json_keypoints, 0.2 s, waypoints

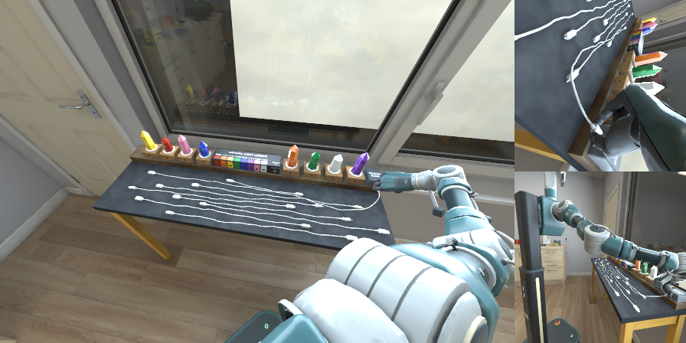R 204 -731 66, 37 -34 -87, 67 75 -1, 4, tips 15 33 124, 16 60 126, 7 45 64, -10 43 58, -21 41 52. Base. Head -35 48. Camera 114 -52 694, 55 -38 -75, -57 -82 0
{"arm": {"points": [160.4, -690.8, 170.2, 196.3, -740.1, 66.2, 212.5, -721.9, 66.0], "thumb": [15.4, 32.9, 124.4], "index": [15.7, 60.2, 126.1], "middle": [6.6, 44.5, 64.1], "ring": [-9.7, 42.7, 57.5], "little": [-21.4, 41.1, 51.9]}, "base": [0.0, 0.0, 0.000], "head": [-0.608, 0.839]}

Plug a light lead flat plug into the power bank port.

{"arm": {"points": [160.7, -691.2, 170.1, 198.1, -739.0, 66.1, 211.4, -724.1, 66.0], "thumb": [16.4, 42.9, 121.4], "index": [16.7, 49.2, 123.1], "middle": [6.6, 45.0, 64.0], "ring": [-10.7, 42.6, 56.5], "little": [-21.0, 41.1, 51.9]}}
